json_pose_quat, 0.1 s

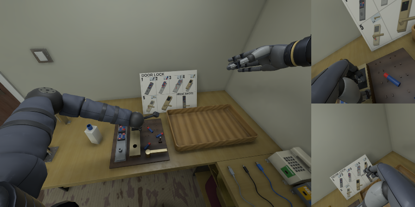R 583 -125 1298, 13 84 -53, 95 -26 -19, 96, tips 15 -12 123, 21 106 124, 4 106 125, -13 107 122, -28 104 102. L 543 236 872, 3 -4 -100, -82 -58 0, 12, tips 16 -28 124, 15 -66 125, 6 -44 74, -10 -40 66, -21 -39 59. Camera 132 22 1471, 72 19 -67, 26 -97 0
{"right": {"position": [0.583, -0.125, 1.298], "rotation": [0.356, -0.721, -0.492, -0.333], "gripper": 0.096, "thumb": [0.015, -0.012, 0.123], "index": [0.021, 0.106, 0.124], "middle": [0.004, 0.106, 0.125], "ring": [-0.013, 0.107, 0.122], "little": [-0.028, 0.104, 0.102]}, "left": {"position": [0.543, 0.236, 0.872], "rotation": [0.009, 0.887, -0.461, 0.022], "gripper": 0.012, "thumb": [0.016, -0.028, 0.124], "index": [0.015, -0.066, 0.125], "middle": [0.006, -0.044, 0.074], "ring": [-0.010, -0.040, 0.066], "little": [-0.021, -0.039, 0.059]}}

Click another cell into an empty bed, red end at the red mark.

{"right": {"rotation": [0.356, -0.721, -0.493, -0.333]}, "left": {"position": [0.542, 0.187, 0.872], "rotation": [0.014, 0.910, -0.413, 0.035], "middle": [0.006, -0.043, 0.074]}}
